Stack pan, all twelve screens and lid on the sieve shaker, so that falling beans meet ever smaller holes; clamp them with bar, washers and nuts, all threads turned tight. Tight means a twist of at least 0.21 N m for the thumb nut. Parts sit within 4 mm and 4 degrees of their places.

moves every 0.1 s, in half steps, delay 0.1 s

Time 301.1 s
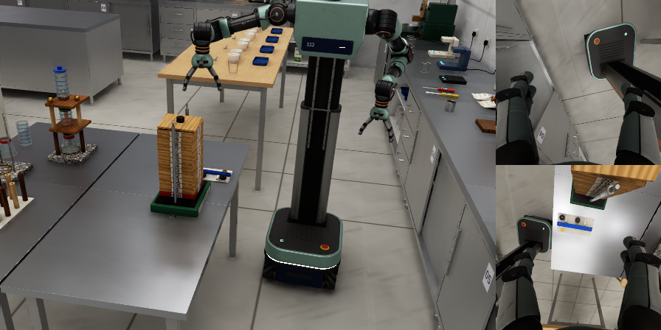C527 R453654741500600499400500493126t500425645i512574647m488574647e456612816 L658716774500600500411500546126t500575645i512426647m488426647e693632839

hold
hold
hold
hold
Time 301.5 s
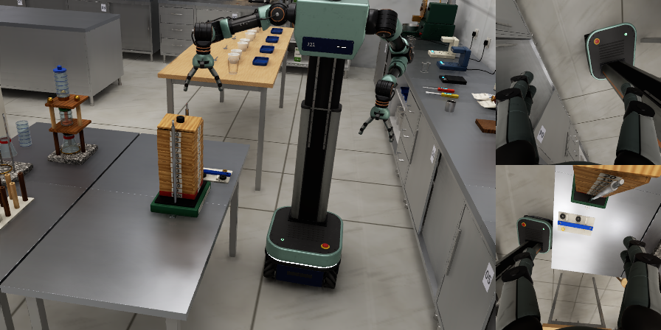C527 R453655740500600500400500493126t500425645i512574647m488574647e458612819 L658716774500600500411500546126t500575645i512426647m488426647e693633841

hold
hold
hold
hold
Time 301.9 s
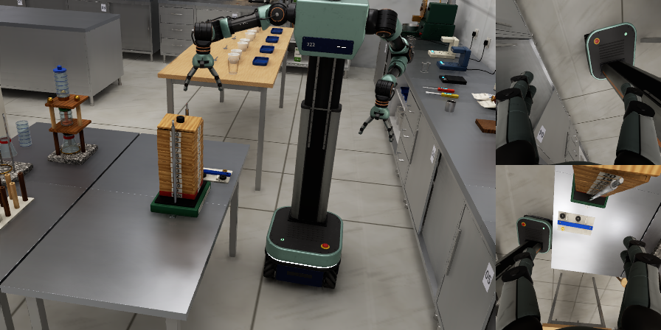C527 R453655741500600500400500493126t500425645i512574647m488574647e457611819 L658716775500600500411500546126t500575645i512426647m488426647e694632841

hold
R504520501500492500500t500508500i500492500m500492500
R507542506500484500500t500512500i500488500m500488500
R510564510500474500500t500511500i500489500m500489500
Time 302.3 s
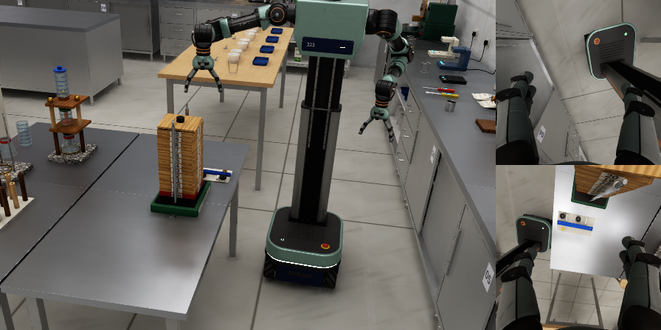C527 R453658741500600500401500490123t500429646i512570647m488570647e457612819 L658716774500600500411500546126t500575645i512426647m488426647e694632841

R510578510500468500500t500509499i500490499m500490499
R512592511500464500500t500507500i500490500m500489500
R512594509500462500500t500506500i500489500m500489500
R512592509500462500500t500506500i500489500m500488500
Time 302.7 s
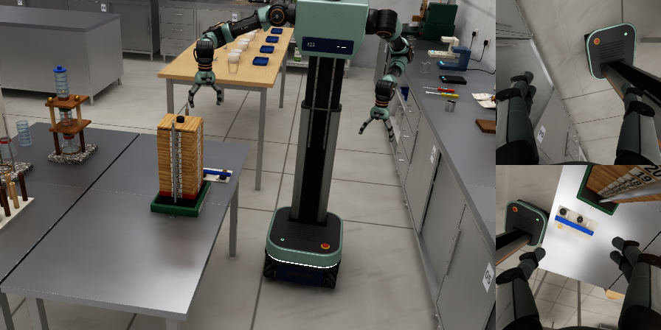C527 R455675743500600500406500467097t500441646i512556647m488555647e460619822 L658716775500600500411500546126t500575645i512426647m488426647e694632841

R512594509500462500500t500506500i500489499m500489498
R512592511500464502500t500507499i500489494m500489493
R513594513500464502500t500508500i500488489m500488488
R513592513500464500500t500509498i500487485m500488486
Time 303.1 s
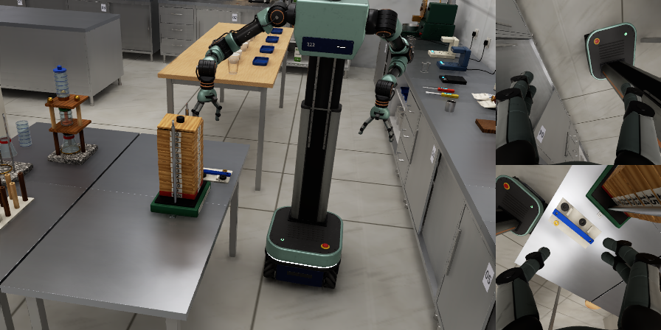C527 R457696745500600500418500442075t500449645i512542644m488541643e468633823 L658716775500600500411500546126t500575645i512426647m488426647e694632841

R514594511500462500500t500509495i500489489m500489490
R512592511500464500500t500509492i500490494m500491495
R513596513500462500500t500510488i500497498m500497498
R512594513500462502500t500511488i500496499m500496499
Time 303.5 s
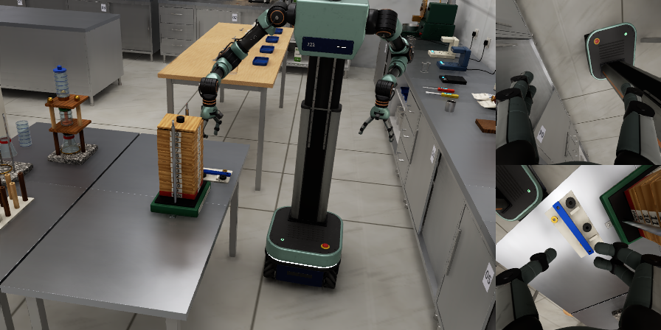C527 R460716748501600501437501423050t500460639i512528631m488528631e478645823 L658716775500600500411500546126t500575645i512426647m488426647e694632841

R513594513500462502500t500510492
R514594511500462500500t500507496i500498500m500498500
R512592511498464500500t500499504i500498500
R512590511498464502500t500501502i500493498m500494498
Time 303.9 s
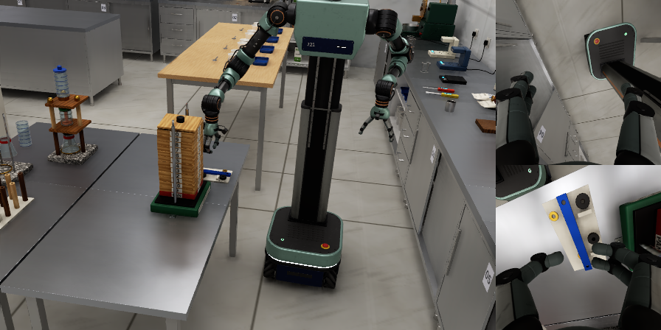C527 R463736750501600501460501408037t500472629i512525630m488525630e488654821 L658716775500600500411500546126t500575645i512426647m488426647e694632841

R512584513500466502500t500501499i500499500m500499500
R508564508500474500500t500509495i500498499m500497499
R505546505500482500500t500503498i500503501m500503501
R503522503500490502500m500502501
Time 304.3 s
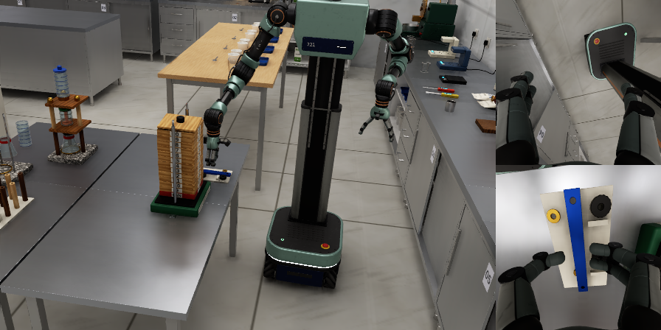C527 R464753752501600500481500402030t500475629i512522630m488523630e496658816 L658716775500600500411500546126t500575645i512426647m488426647e694632841

R502506502t500498501
hold
hold
hold
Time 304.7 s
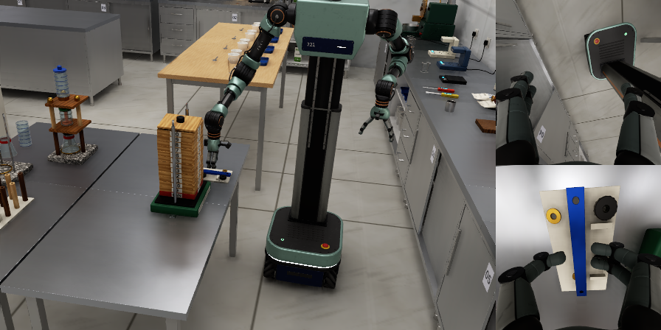C527 R465755752500600500484500401033t500474630i512524630m488524631e497659815 L658716775500600500411500546126t500575645i512426647m488426647e694632841

hold
hold
R500500500
R498500500
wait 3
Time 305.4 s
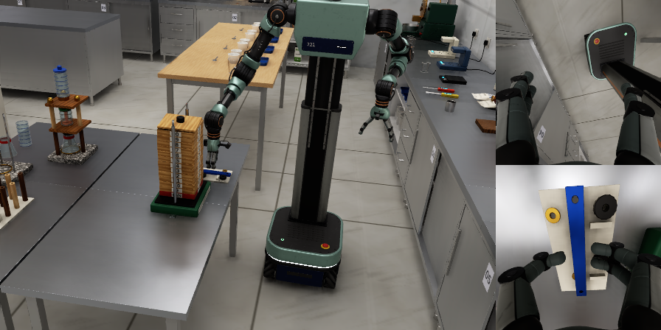C527 R464755752500600500484500401034t500474630i512525630m488524631e497659814 L658716775500600500411500546126t500575645i512426647m488426647e694632841

R502514498
R505530497500498498500
R505538497
R500534498
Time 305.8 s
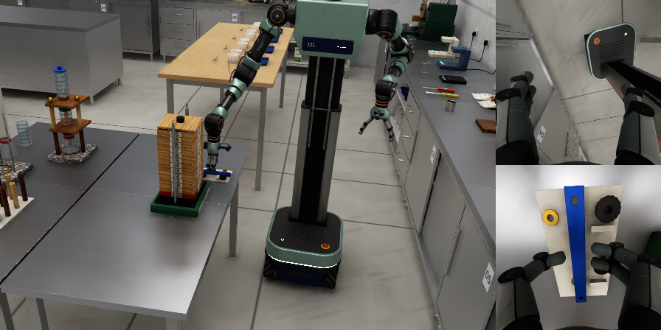C527 R465759752501600500485500401034t500474630i512525630m488524631e498660812 L658716775500600500411500546126t500575645i512426647m488426647e694632841

R502526500
R502516500
R500510500
R500510502
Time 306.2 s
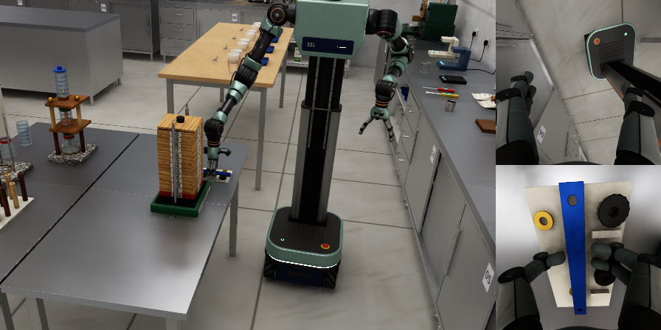C527 R465764752501600500485500401034t500474630i512525630m488524631e499660806 L658716775500600500411500546126t500575645i512426647m488426647e694632841

hold
hold
hold
Rt500506500i500495500m500495500
hold
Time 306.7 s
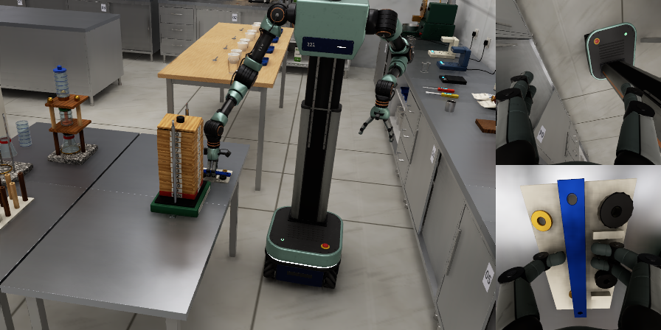C527 R465765752501600500485500401034t500474630i512525630m488524631e499660805 L658716775500600500411500546126t500575645i512426647m488426647e694632841

Ri500495500m500495500
Rt500498500i500495500m500495500
Ri500495500m500495500
Ri500501500m500495500
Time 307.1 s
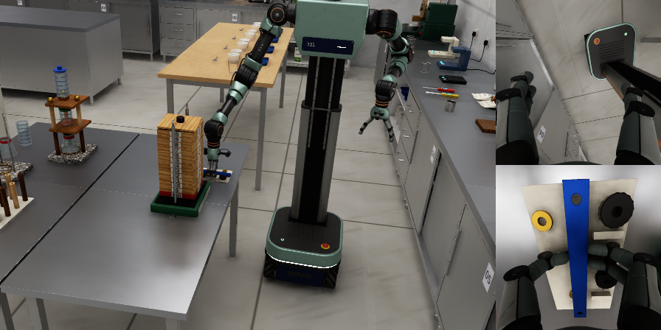C527 R465765752501600500485500401024t500479630i512520631m488519631e499660805 L658716775500600500411500546126t500575645i512426647m488426647e694632841

Ri500502500m500495500
Rt500503499i500498499m500499499
Rt500508497i500494498m500497498
Rt500511495i500491496m500494496
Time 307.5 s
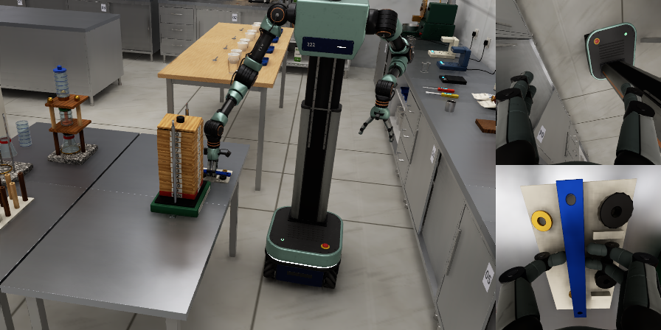C527 R465765752501600500485500401024t500476630i512519631m488516631e499660805 L658716775500600500411500546126t500575645i512426647m488426647e694632841

R500486500m500492496
R500464498500502502500t500510496i500492497m500491496
R498436498500508502500
R498412498500516500500
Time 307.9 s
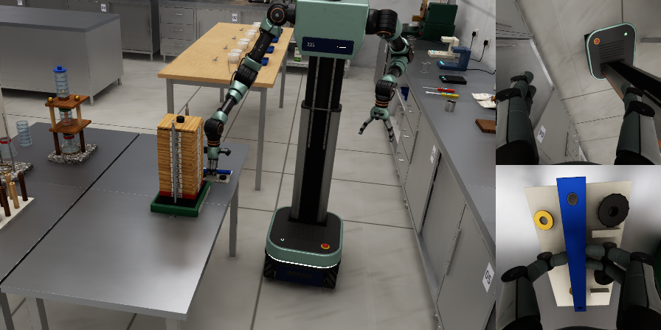C527 R465762751500600500484500401020t500479629i512516629m488516631e499660808 L658716775500600500411500546126t500575645i512426647m488426647e694632841

R497398493498526500500
R496398489500534500500
R497400487500536500500
R497400487500538500500
